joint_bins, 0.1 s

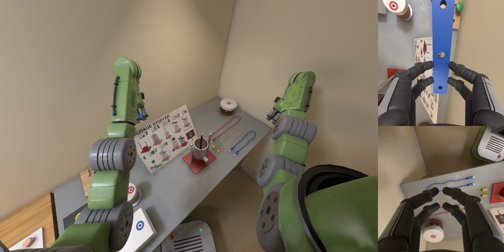R joints 42 57 28 20 133 131 -19, 541 -613 279, 0 0 -100, -32 95 0, 6, tips 18 -11 146, 18 11 147, -18 11 146, -18 -11 146. L joints -8 33 69 17 99 160 -34, 625 161 362, 5 16 -99, 84 53 13, 26, tips 18 21 146, 18 -21 146, -18 -22 146, -18 21 146. Torso joints 838. Base. Camera 113 -17 823, 65 -12 -75, -18 -98 0

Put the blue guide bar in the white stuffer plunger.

128 127 129 128 128 128 128 13 128 128 128 128 128 128 128 128 128 128 128 128 117 144 110 126 126 128 136 23 128 128 128 128 128 128 128 128 128 128 128 128 128 128 128 128
